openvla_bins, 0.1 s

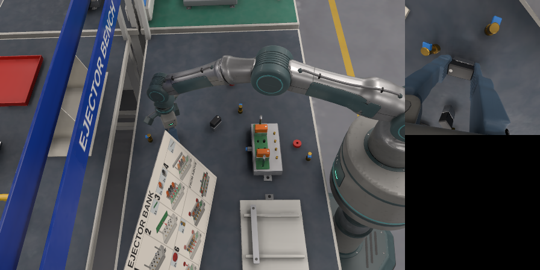R -121 -13 1462, 6 56 83, -34 -77 54, 43. Base. Camera 1227, -6 -56 -83

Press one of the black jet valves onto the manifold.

128 127 127 128 128 128 94 128 128 128
